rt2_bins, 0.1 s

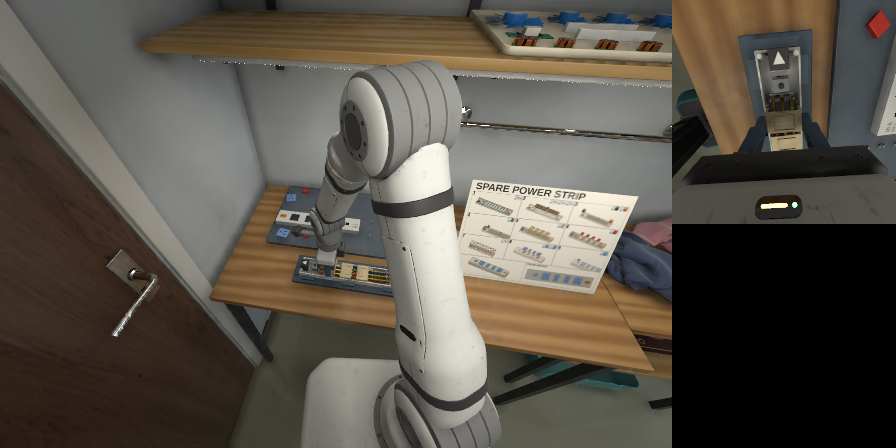R 439 187 58, 7 -1 -100, 99 -13 7, 50. Base. Camera 3 153 726, 67 2 -74, 4 -100 0

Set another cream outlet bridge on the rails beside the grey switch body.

0 128 128 127 129 132 128 163 128 128 128
